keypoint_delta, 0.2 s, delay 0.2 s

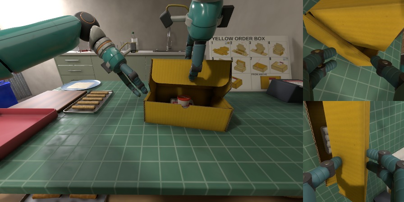R 110 56 321, 10 89 45, 18 -46 87, 39, tips 0 -28 145, 12 28 146, -12 28 146. L -34 129 350, 65 75 -16, 24 -40 -88, 56, tips 0 37 146, 12 -36 146, -12 -36 147. Base. Head 0 26. Camera 219, 0 43 90, 100 0 0

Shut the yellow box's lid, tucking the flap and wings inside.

R498506496504490518499502492t500503499i500496499m500497499 L508522499502497497496504503t500500500i500500500m500500500 E501500
